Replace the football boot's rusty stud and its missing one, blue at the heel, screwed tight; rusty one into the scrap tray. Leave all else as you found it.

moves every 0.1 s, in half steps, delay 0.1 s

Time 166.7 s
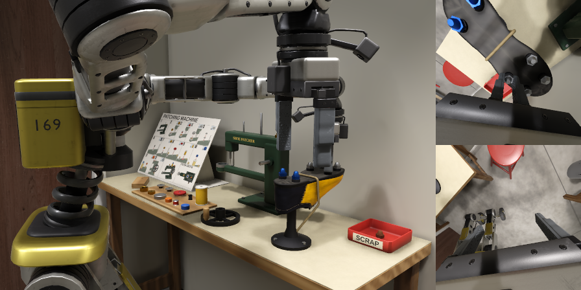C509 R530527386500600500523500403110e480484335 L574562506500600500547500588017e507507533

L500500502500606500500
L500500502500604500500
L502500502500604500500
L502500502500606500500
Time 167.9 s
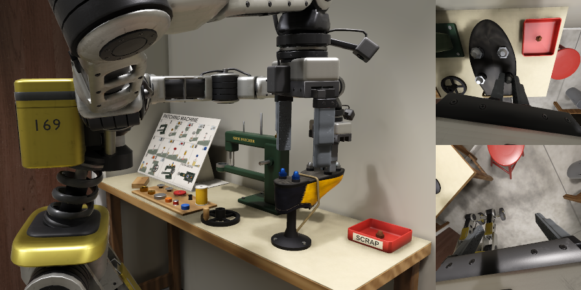C509 R530527386500600500523500403110e480484335 L573562506500600500533500406017e507507533

L502500500500598500510
L502500500500560500500
hold
L500500500500504498500
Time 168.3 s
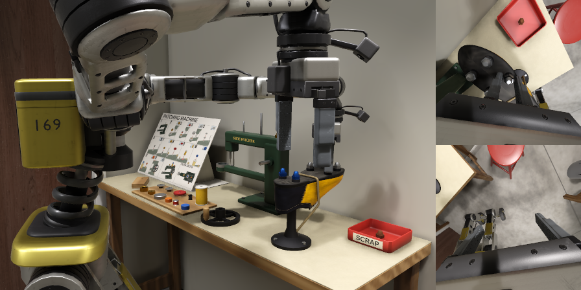C509 R530527386500600500523500403110e480484335 L574562506500600500477500403027e507507533

L500500500500494500500
L500500500500456500500
L500500498500420500500
L500500500500404500500
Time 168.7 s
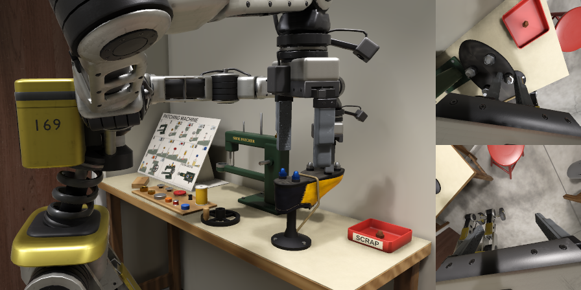C509 R530527386500600500523500403110e480484335 L574562506500600500499500400027e507507534

L500500500500400500500
L500500500500400500500
L500500500500402500500
L500500500500402500500
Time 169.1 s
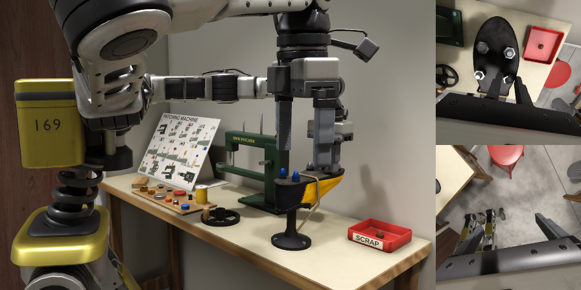C509 R530527386500600500523500403110e480484335 L574562506500600500568500426027e507507534

L500500500500400500500
L500500500500400500500
L500500500500400500500
L500500500500400500500
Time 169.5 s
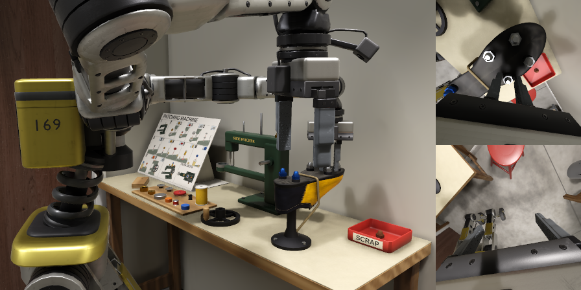C509 R530527386500600500523500403110e480484335 L574562506500600500600500503027e507507533

L500500500500402500500
L500500500500402500500
L500500500500400500500
L500500500500400500500
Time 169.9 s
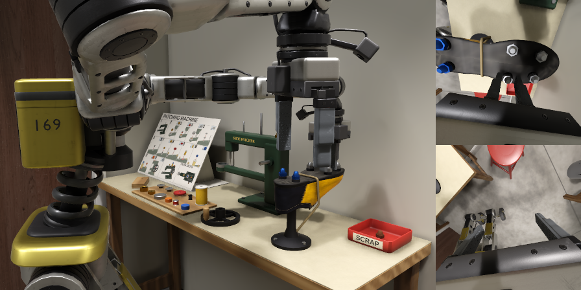C509 R530527386500600500523500403110e480484335 L574562507500600500570500571027e507507533

L500500500500400500500
L500500500500400500500
L500500500500402500500
L500500500500402500500
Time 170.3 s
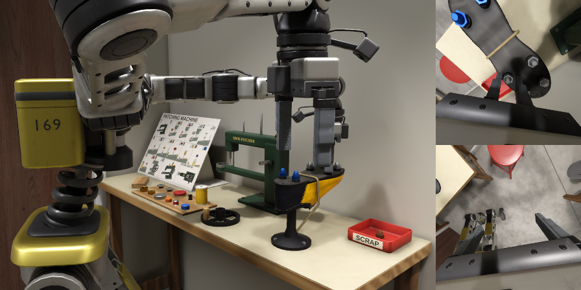C509 R530527386500600500523500403110e480484335 L574562506500600500502500600027e507507533

L500500500500400500500
L500500500500400500500
L500500500500408500500
L500500500500444500500
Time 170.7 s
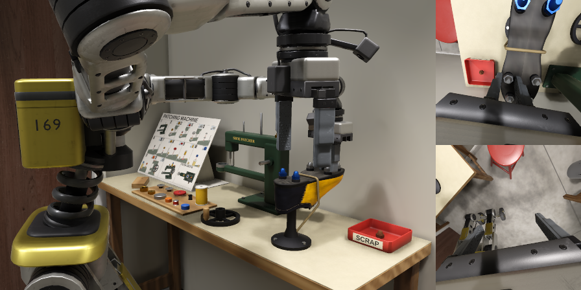C509 R530527386500600500523500403110e480484335 L574562506500600500434500575027e507507533

L500500500500480500500
hold
L500500500500500500473
hold
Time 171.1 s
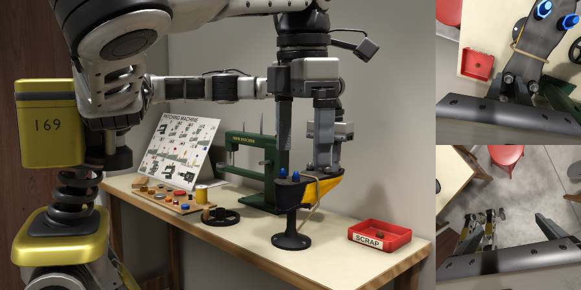C509 R530527386500600500523500403110e480484335 L574562506500600500427500569018e507507533

hold
hold
hold
hold
L500500500500544500500
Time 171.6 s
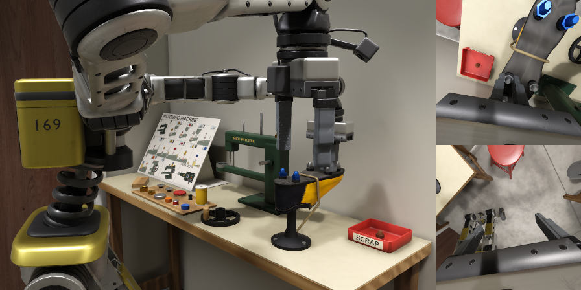C509 R530527386500600500523500403110e480484335 L574562506500600500427500569017e507507533

L500500500500586500500
L500500500500598500500
L500500500500600500500
L500500500500600500500
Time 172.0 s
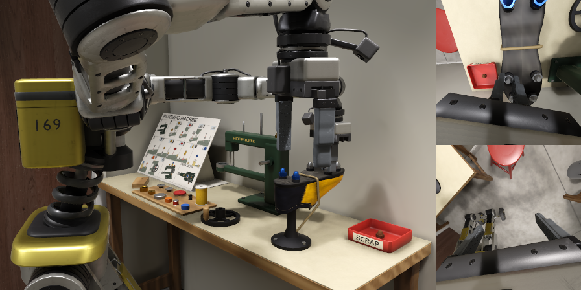C509 R530527386500600500523500403110e480484335 L574562506500600500480500598017e507507533

L500500500500600500500
L500500502500600500500
L500500502500600500500
L500500502500600500500
